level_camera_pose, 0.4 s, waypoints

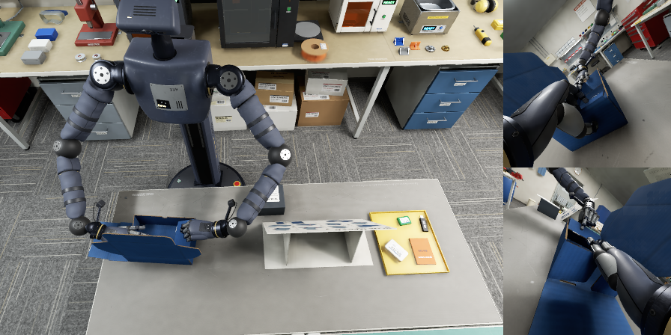R -455 1176 435, 52 85 -1, 82 -51 -26, 30, tips 56 104 75, 27 144 96, 4 153 102, -18 145 97, -40 124 84. L -241 1120 445, -51 86 2, 86 51 -5, 27, tips 15 -18 124, 15 -77 125, 6 -43 73, -10 -40 66, -22 -39 59. Base. Camera 1186, 0 83 56, 100 0 0
R386794359552585499582449474030t500500500i500500500m500500500r500500500l500500500 L440780361449586502586551495027t500500500i500500500m500500500r500500500l500500500 B500500500

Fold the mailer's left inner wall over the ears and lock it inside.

R386797360552585499582449474031t503498501r500499500l501497504 L439786361466594502594534494026i501502500m500500503
